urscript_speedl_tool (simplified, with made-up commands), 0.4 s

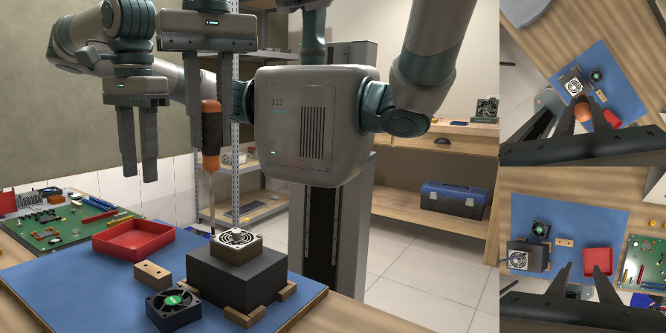R -195 156 626, 0 100 0, -77 0 64, 50. L -57 77 515, 1 100 0, -92 1 -39, 29. Base. Camera 340, 0 23 97, 100 0 0

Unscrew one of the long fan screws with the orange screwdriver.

right: speedl(in_tool([0.000, 0.000, 0.000, 0.00, 0.00, 0.00]), a=5)
right: rq_move(155)
left: speedl(in_tool([0.002, -0.001, -0.010, 0.00, 0.00, 1.63]), a=5)
left: rq_move(255)
set_base([0.000, 0.000, 0.000])
